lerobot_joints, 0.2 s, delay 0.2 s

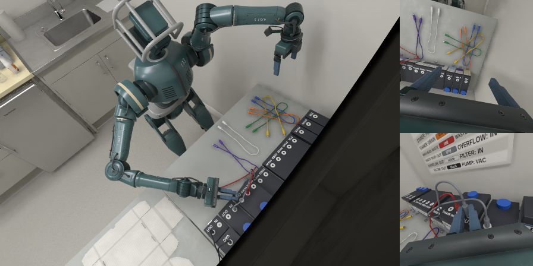R joints 54 53 -68 90 -79 5 -31, 636 -195 147, 78 58 -21, 59 -80 -2, 11. L joints 146 -17 136 80 35 84 143, 478 322 372, 0 0 -100, 0 100 0, 110. Torso joints 337. Base. Camera 842 -365 1039, -50 27 -82, 69 70 -19
{"right_j1.pos": 53.8, "right_j2.pos": 53.2, "right_j3.pos": -68.0, "right_j4.pos": 89.8, "right_j5.pos": -79.3, "right_j6.pos": 5.1, "right_j7.pos": -31.2, "right_grip.pos": 10, "left_j1.pos": 145.7, "left_j2.pos": -17.2, "left_j3.pos": 136.2, "left_j4.pos": 79.8, "left_j5.pos": 34.7, "left_j6.pos": 84.5, "left_j7.pos": 143.0, "left_grip.pos": 100, "t1.pos": 337.5, "forward.pos": 0.0, "left.pos": 0.0, "turn_left.pos": 0.0}

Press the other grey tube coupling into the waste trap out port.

{"right_j1.pos": 55.6, "right_j2.pos": 52.8, "right_j3.pos": -69.9, "right_j4.pos": 89.2, "right_j5.pos": -80.3, "right_j6.pos": 4.5, "right_j7.pos": -29.3, "right_grip.pos": 0, "left_j1.pos": 145.7, "left_j2.pos": -17.1, "left_j3.pos": 136.2, "left_j4.pos": 79.8, "left_j5.pos": 34.7, "left_j6.pos": 84.5, "left_j7.pos": 143.0, "left_grip.pos": 100, "t1.pos": 337.4, "forward.pos": 0.0, "left.pos": 0.0, "turn_left.pos": 0.0}
